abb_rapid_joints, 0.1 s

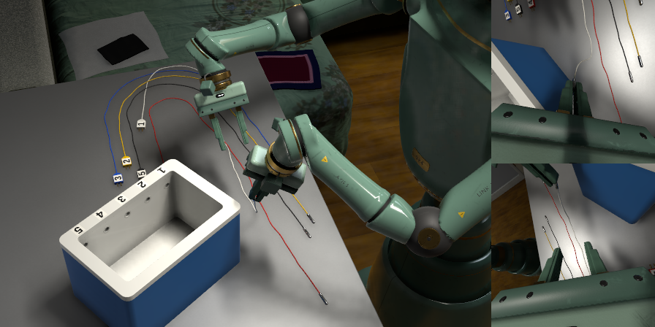R joints 40 40 -25 92 122 -112 173, 485 -223 142, -2 62 -78, 95 -24 -21, 40. L joints 53 0 -49 89 73 -115 150, 506 -61 142, 24 -31 -92, -77 51 -38, 5. Torso joints 348. Camera 978 896 1302, -30 -64 -71, -91 42 0
T_ROB_R: MoveAbsJ [40.1,40.1,-25.0,92.2,121.6,-112.4,172.7], vmax, fine, tool0;
T_ROB_R: g_MoveTo 40.0;
T_ROB_L: MoveAbsJ [52.5,0.3,-49.3,88.6,73.3,-114.6,150.4], vmax, fine, tool0;
T_ROB_L: g_MoveTo 4.5;
Set_torso [347.9];

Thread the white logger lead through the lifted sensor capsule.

T_ROB_R: MoveAbsJ [44.1,39.5,-31.2,91.6,119.7,-107.6,172.7], vmax, fine, tool0;
T_ROB_L: MoveAbsJ [56.0,-5.0,-54.0,85.9,66.7,-114.1,149.3], vmax, fine, tool0;
T_ROB_L: g_MoveTo 0.0;
Set_torso [348.7];
